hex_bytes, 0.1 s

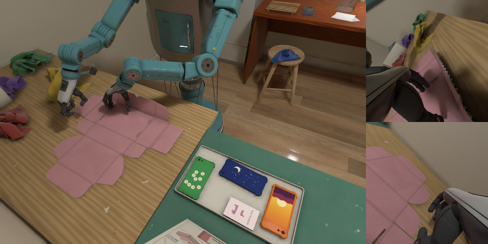R -468 588 607, 3 100 4, -49 5 -87, 24, tips 16 20 107, 16 74 108, 6 44 74. L -319 630 657, -5 98 -20, 96 0 -27, 66, tips 15 -6 124, 21 -87 125, 4 -87 125. Base. Camera 664, -5 75 66, 100 6 0

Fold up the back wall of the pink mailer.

7C37C68027FF801817BED8008008008008008008008008008327DB7F78067FE8195118008008008008008008008008008257FB815
